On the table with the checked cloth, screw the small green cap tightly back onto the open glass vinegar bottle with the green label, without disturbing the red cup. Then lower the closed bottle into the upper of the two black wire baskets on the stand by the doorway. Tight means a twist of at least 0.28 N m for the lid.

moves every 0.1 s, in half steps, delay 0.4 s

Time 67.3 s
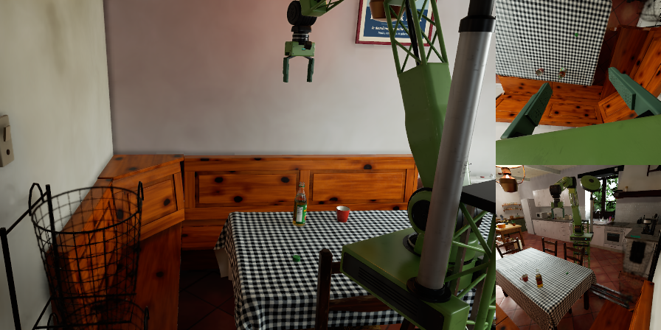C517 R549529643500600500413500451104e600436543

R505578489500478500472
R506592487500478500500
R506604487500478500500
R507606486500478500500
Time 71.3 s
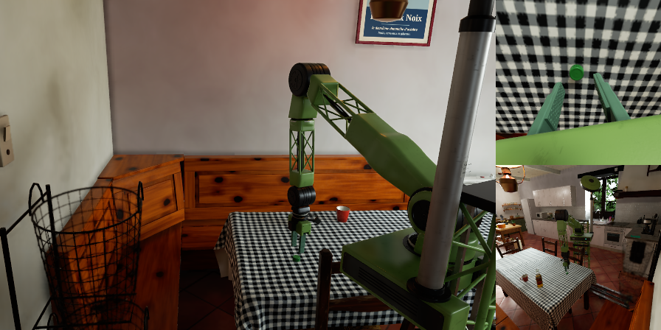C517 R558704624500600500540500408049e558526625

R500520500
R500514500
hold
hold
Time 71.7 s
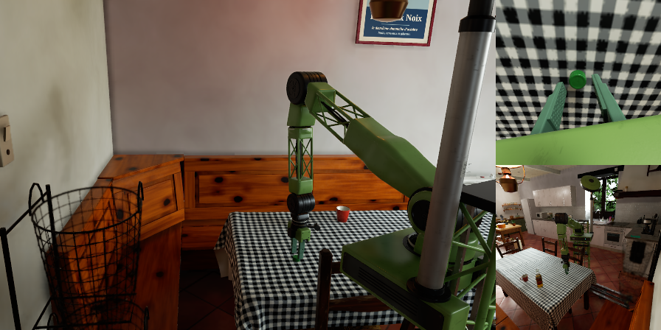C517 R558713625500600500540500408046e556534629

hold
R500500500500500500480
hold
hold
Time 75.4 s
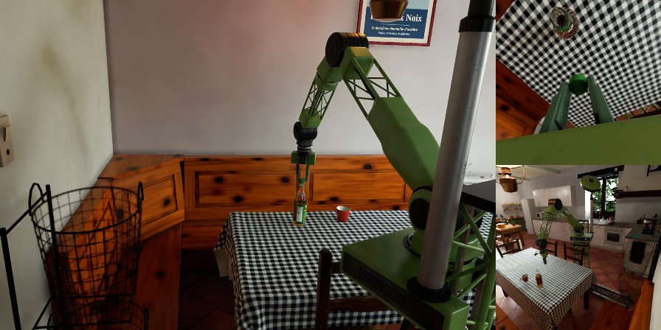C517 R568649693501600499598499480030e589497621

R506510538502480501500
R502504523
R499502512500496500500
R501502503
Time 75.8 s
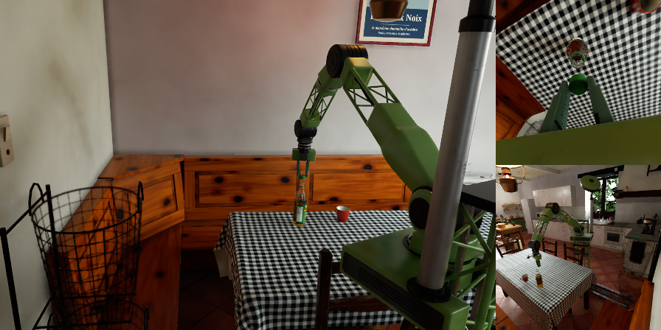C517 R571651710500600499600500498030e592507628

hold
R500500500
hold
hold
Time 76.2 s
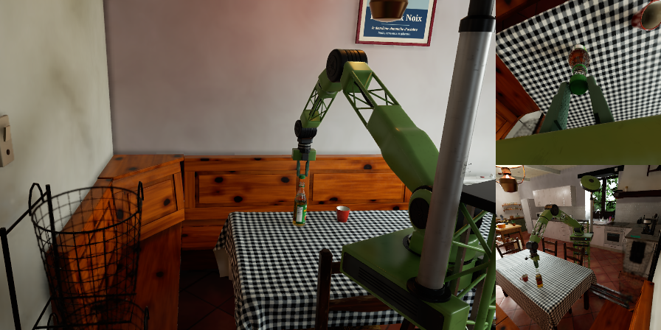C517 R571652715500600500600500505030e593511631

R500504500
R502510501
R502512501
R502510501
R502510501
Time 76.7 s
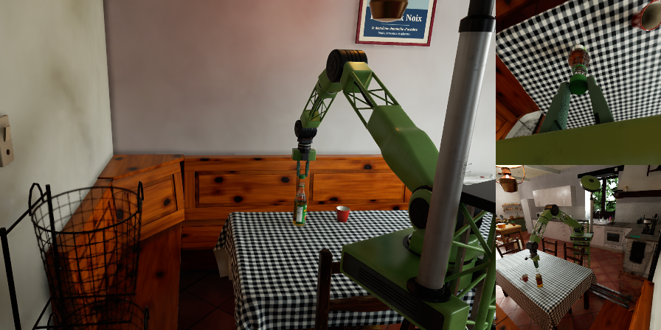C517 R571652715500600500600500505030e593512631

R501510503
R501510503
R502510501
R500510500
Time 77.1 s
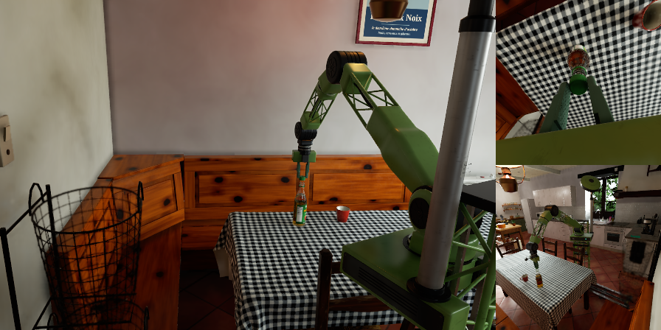C517 R572654715500600499600500505030e593513632

R500512500
R500510500
R500510500
R500512500
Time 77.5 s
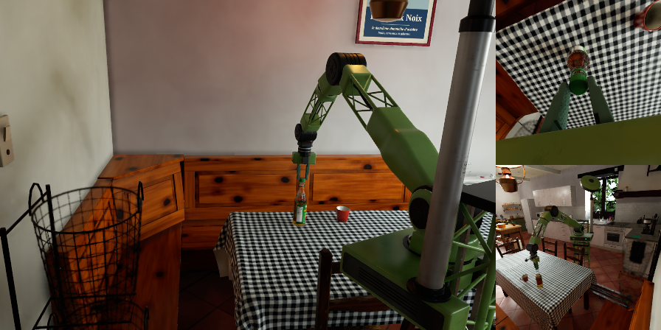C517 R572657715500600500600500505030e593515633

R500500500
hold
hold
hold
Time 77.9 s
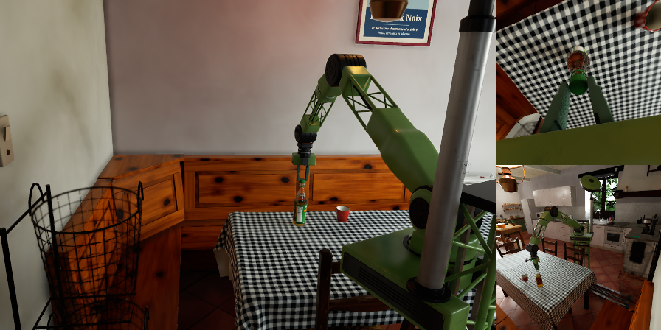C517 R572658715500600500600500505030e592516634

hold
hold
R500490500
R501480498
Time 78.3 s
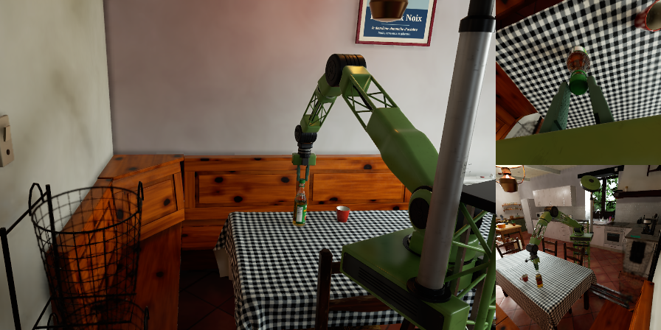C517 R572658715500600500600500505030e593516634

R501482498
R500490500
hold
hold
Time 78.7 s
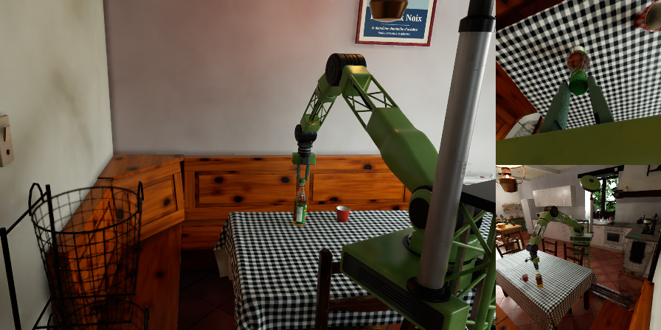C517 R572657715500600500600500505030e593515633

hold
hold
hold
R500504500
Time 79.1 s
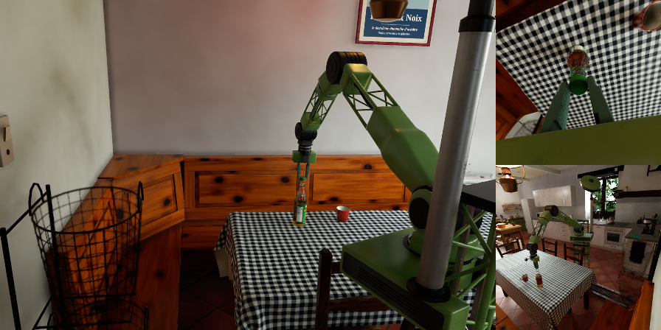C517 R572655715500600500600500505030e593514632

R500508500
R500512500
R502510501
R502510501
R500510500
R498512499
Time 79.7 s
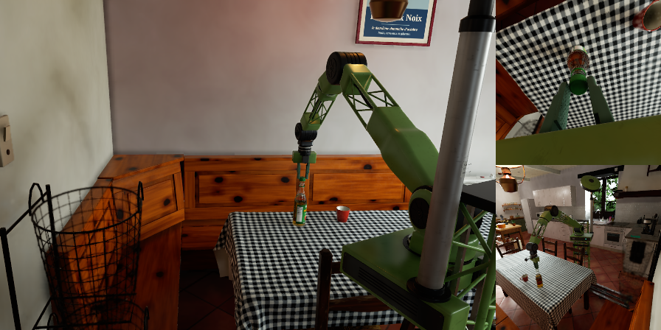C517 R572656715500600500600500505030e593514633

R500512500
R500512500
R500510500
R500510500
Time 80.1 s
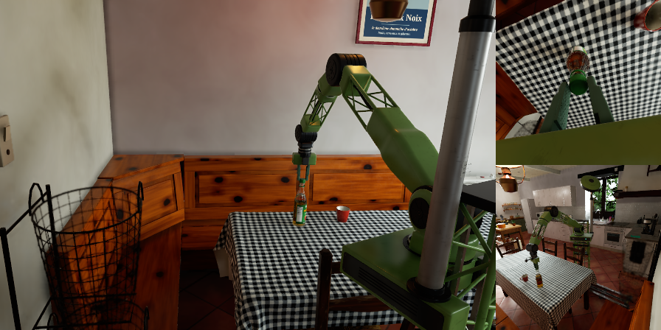C517 R572658715500600500600500505030e593515633

R500510500
R500512500
R500500500
hold
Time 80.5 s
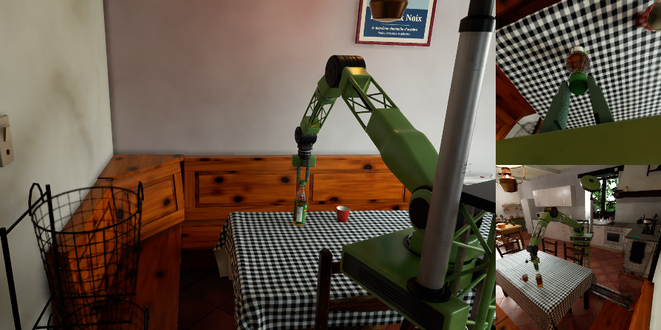C517 R572660715500600500600500505030e592517634

hold
hold
hold
hold
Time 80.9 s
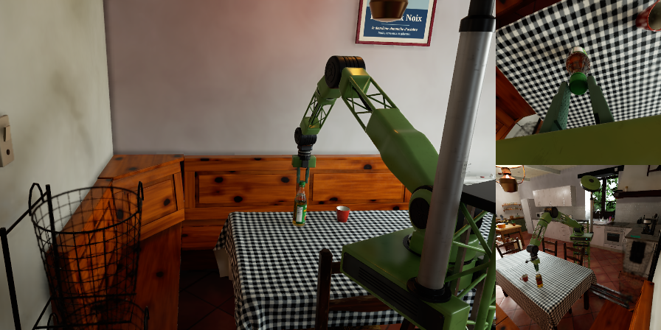C517 R572661715500600500600500505030e592517634

R498504499500516500490
R498508499500534500500
R500510500500556500500
R500512500500574500500
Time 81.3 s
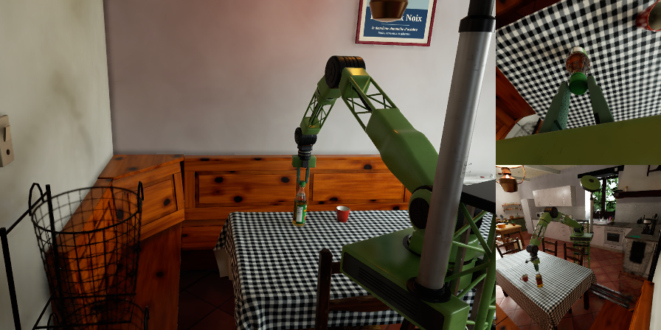C517 R572661715500600500600500505030e592517634

R500512500500582500500
R502512501500584500500
R502514501500584500500
R502514501501582498500
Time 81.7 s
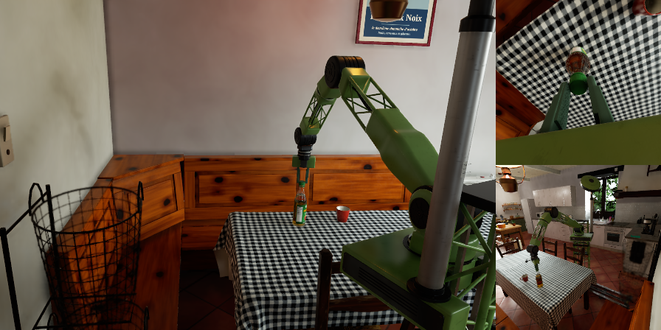C517 R572661715500600500598500482030e592518635

R502514501499582497500
R503514499499584497500
R503514499499584497500
R503514499499584497500
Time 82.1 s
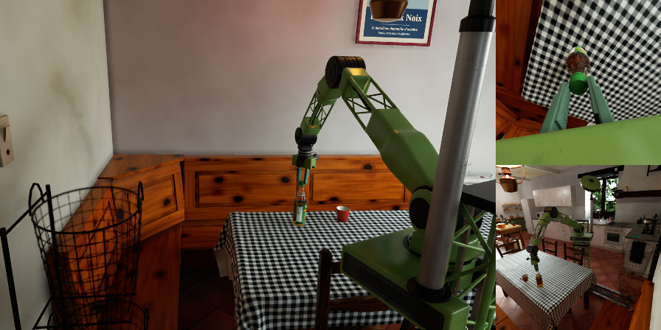C517 R572661715499600500570501428030e593518635

R503514499499584497500
R503514499499584497500
R503514499498582499500
R503514499497582498500
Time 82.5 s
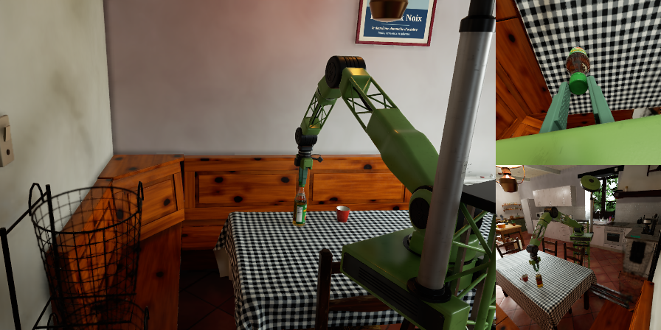C517 R572661715499600500516500401030e593518635

R503514499498584496500
R501514498498584496500
R501514498498584499500
R504514498498584499500
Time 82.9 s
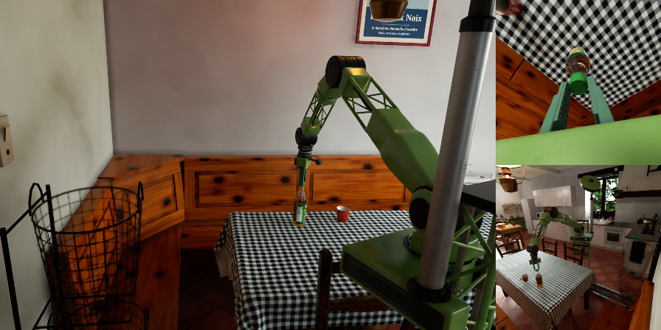C517 R572661715499600501456500410030e593517635

R504514498497582498500
R501514498497582498500
R501514498497584498500
R502514497497584498500
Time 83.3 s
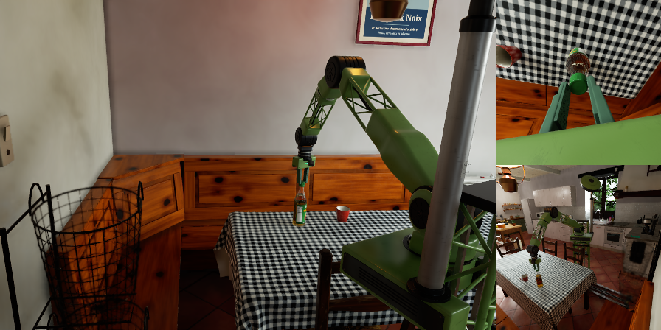C517 R572661715499600501412499453030e593518635

R504514498497584498500
R504514498497584498500
R502514497497582498500
R502516497497580498500
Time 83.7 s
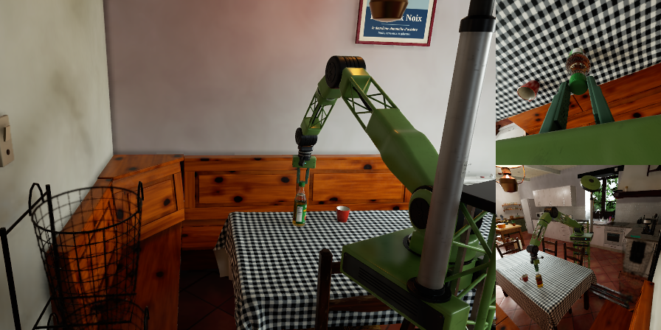C517 R572661715499600501401499512030e593518635

R502524497497566498500
R502534497497548498500
R502542497497540498500
R502548497497542498500
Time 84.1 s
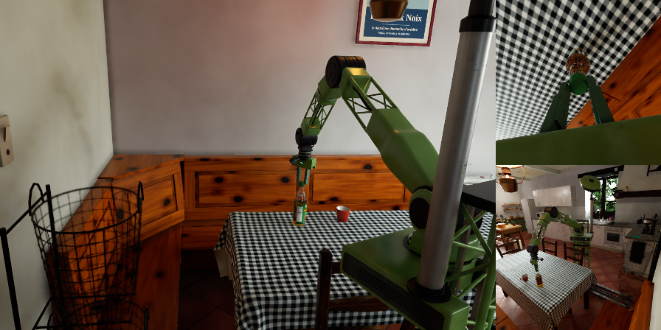C517 R572661715499600501431498572030e593518635

R502550497496556499500
R502550497496572499500
R502550497496580499500
R502550497496582499500
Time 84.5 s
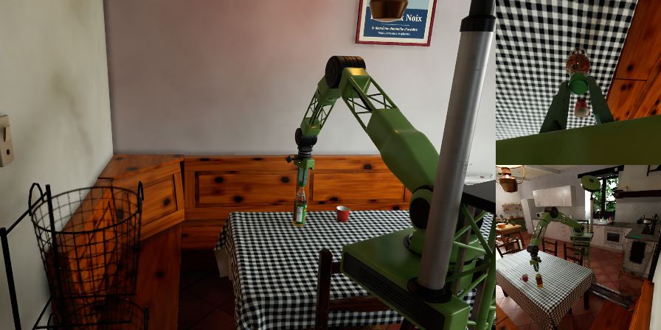C517 R572661715499600502458498591030e592518635

R499504504500502500500
hold
hold
hold
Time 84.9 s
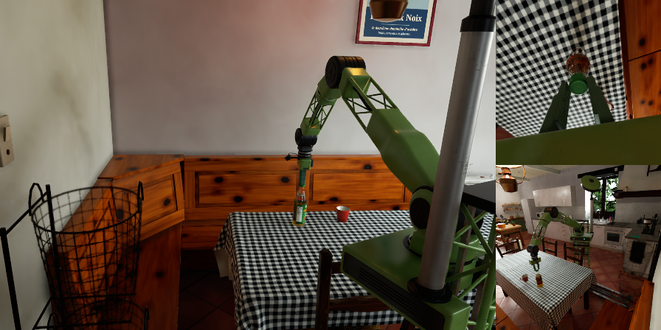C517 R572662716499600502495498600030e592518635

hold
R500504500
R500502500
R500506500
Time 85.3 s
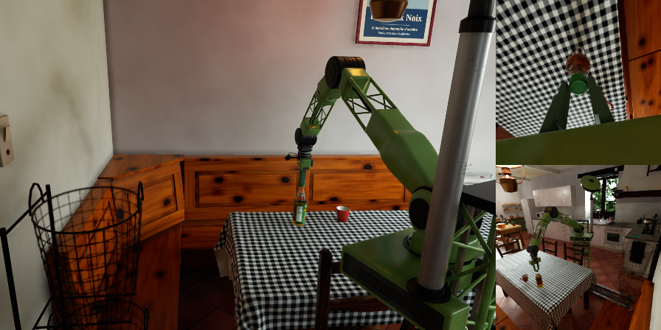C517 R572662716499600502496498600030e592518635

R500516500500504500500
R500528500500508500500
R500538500499510502500
R500546500499518502500
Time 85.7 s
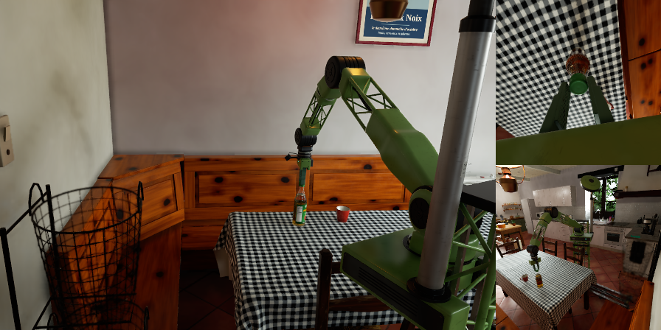C517 R572661716499600502496498600030e592518635

R500546500499546502500
R500548500499572502500
R500548500499582502500
R501548498496578502500
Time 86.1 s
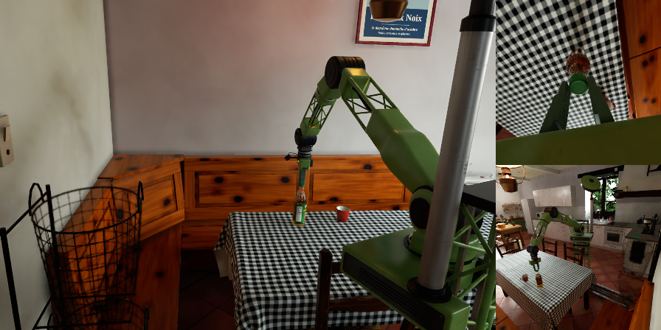C517 R572662716499600502501498600030e592518635

R499548497496552502500
hold
hold
hold
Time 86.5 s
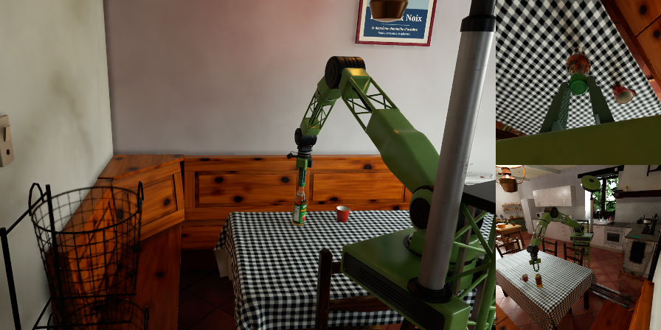C517 R572662716499600503544498590030e592518635

R498528496496498502500
R499508494496494502500
R498478496498492503500
R498444496499490502500
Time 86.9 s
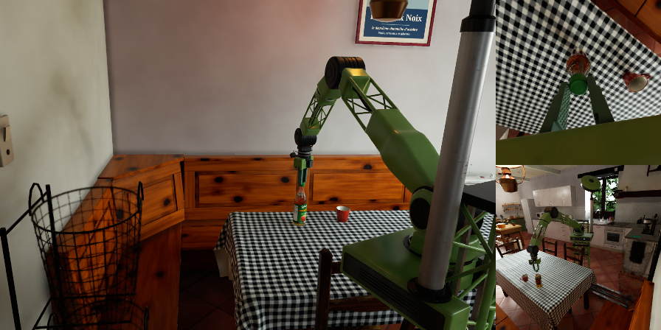C517 R572662717500600503563498578030e592519635

R495406497499490502500
R493388493500490500500
R483384486500490500500
R472390477500490500500
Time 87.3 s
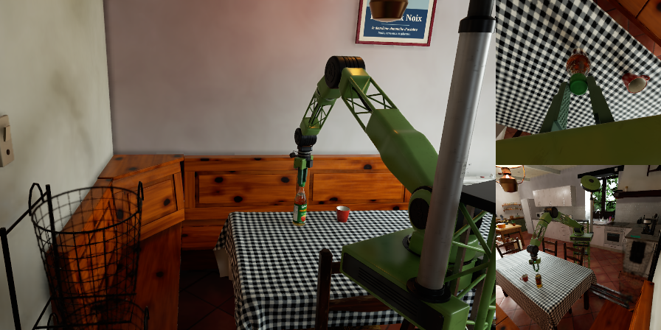C517 R572661716499600502560499580030e592517634

R461398465500490500500
R452410456500490500500
R444422451500490500500
R435428445500490500500
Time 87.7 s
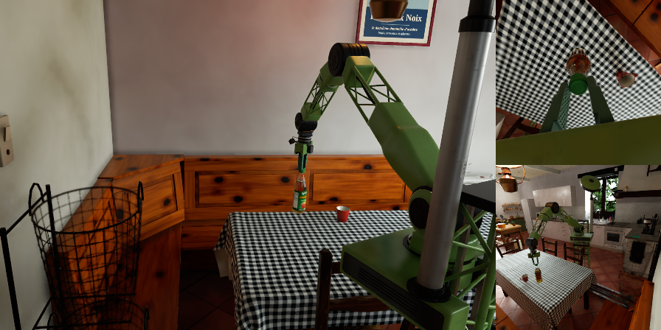C517 R570640715499600501554500584030e593504627

R433434441500488500500
R431438438500488500500
R431442438499490502500
R430442439499490502500
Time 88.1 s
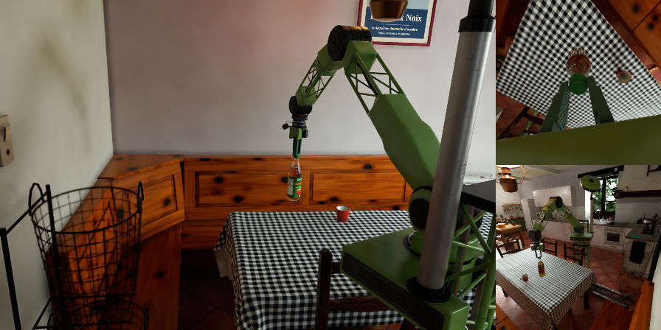C517 R560621706499600501547499588030e589490615

R430440439500490500500
R428440438500488500500
R429440436500488500500
R430440439500490500500
